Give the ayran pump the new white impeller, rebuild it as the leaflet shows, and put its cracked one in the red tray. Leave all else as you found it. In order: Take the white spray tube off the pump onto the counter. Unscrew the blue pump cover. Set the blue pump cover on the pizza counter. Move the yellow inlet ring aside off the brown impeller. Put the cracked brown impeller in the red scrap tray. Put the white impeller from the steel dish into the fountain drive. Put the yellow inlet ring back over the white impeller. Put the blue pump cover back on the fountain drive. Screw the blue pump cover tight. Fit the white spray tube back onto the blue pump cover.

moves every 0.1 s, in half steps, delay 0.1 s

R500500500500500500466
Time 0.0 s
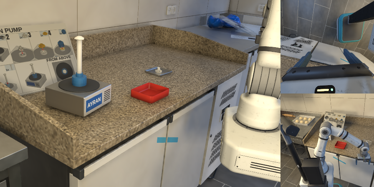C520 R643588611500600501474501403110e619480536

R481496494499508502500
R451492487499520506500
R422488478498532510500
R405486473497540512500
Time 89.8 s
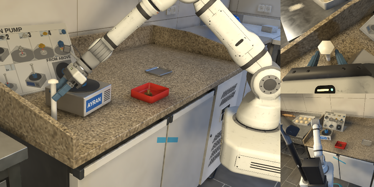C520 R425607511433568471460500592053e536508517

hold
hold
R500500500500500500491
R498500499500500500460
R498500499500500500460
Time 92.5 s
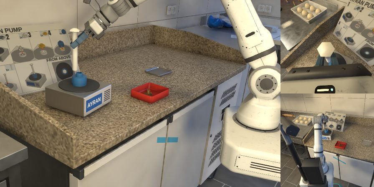C520 R438567545428568486482500598019e559490524

R510514526
R505526513
R503520508500502500500
R501508503
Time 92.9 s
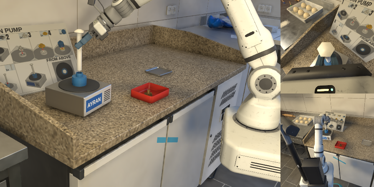C520 R440571551428568489485500599019e560490526

hold
hold
R500508500
R501516498
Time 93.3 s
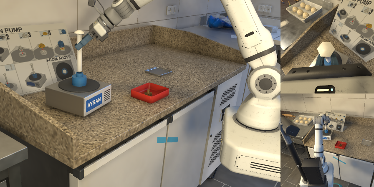C520 R440571551428568489485500599019e559490526

R501524498
R500524500
R500516500
hold
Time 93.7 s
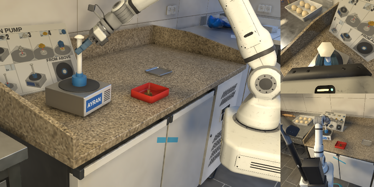C520 R440576551428568489485500599019e558491527

hold
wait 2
R498508499
R496514498
R495520498
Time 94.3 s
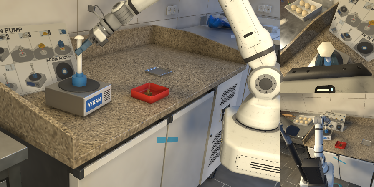C520 R440576551427568489485500599019e557492527

R492524499
hold
hold
R498510499
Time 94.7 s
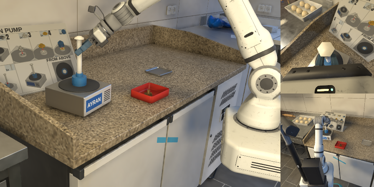C520 R440576551427567489485500599019e557492527

R502496501
R503494499
hold
hold
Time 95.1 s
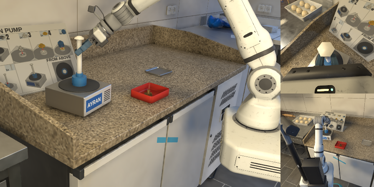C520 R440576551427568489485500599019e558491527

R502494501500500500531
hold
hold
hold
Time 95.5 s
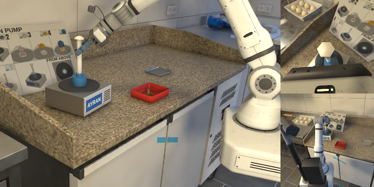C520 R440575551427568489485500599029e558491527

R503502499
hold
hold
hold
